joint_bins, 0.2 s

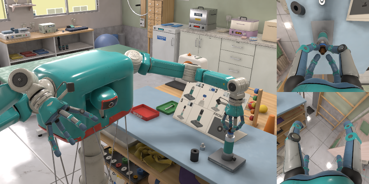R joints 8 81 37 143 -91 85 -27, 351 -353 446, 74 20 -64, -2 -95 -31, 126, tips 0 -73 123, 72 0 123, 0 72 123, -72 0 123. L joints 58 55 -45 71 -105 95 146, 546 394 194, 1 -1 -100, -55 84 -1, 25, tips 0 19 122, 20 0 123, 0 -19 122, -21 0 122. Torso joints 553. Base. Camera 906 -789 869, -56 73 -39, 79 61 0

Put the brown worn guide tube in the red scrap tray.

128 128 128 128 128 128 128 255 128 128 128 128 128 128 128 128 128 128 128 128 128 128 128 129 128 128 128 53 128 132 130 134 128 131 128 122 131 123 128 131 128 128 128 128
